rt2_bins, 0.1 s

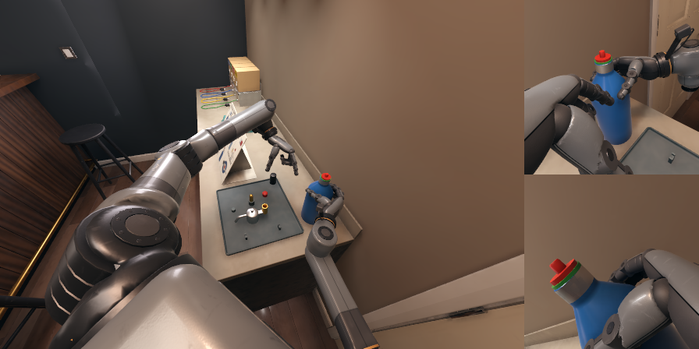R 608 114 177, 65 73 -20, 75 -67 1, 83, tips 23 -10 123, 27 84 125, 6 93 124, -17 92 121. L 570 277 223, -42 -24 -88, -39 92 -6, 68, tips 17 11 122, 29 -103 124, 6 -43 75, -13 -40 67. Base. Head 36 44. Camera 111 47 690, 58 42 -70, 58 -81 0

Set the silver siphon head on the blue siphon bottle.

0 128 128 128 128 128 128 74 128 128 128 128 128 128 128 128 128 128 128 128 112 136 118 131 110 96 75 128 128 128 128 128 128 128 128 128 128 128 128 128 128 128 128 128
